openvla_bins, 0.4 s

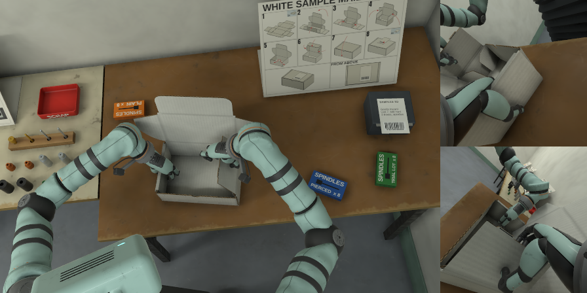R -1 46 1169, 7 42 91, -93 -29 21, 36, tips 11 5 92, 13 65 92, 5 40 69. L -161 88 1281, 1 41 91, -96 -25 13, 2, tips 16 -32 104, 18 -48 104, 3 -46 101. Base. Camera 1189, -9 -43 -90

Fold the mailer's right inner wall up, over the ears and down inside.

176 124 95 132 119 131 61 129 131 126 128 128 128 128 127 126 127 128 129 128 128 128 0 128 128 128 128 128 128 128 128 128 128 128 128
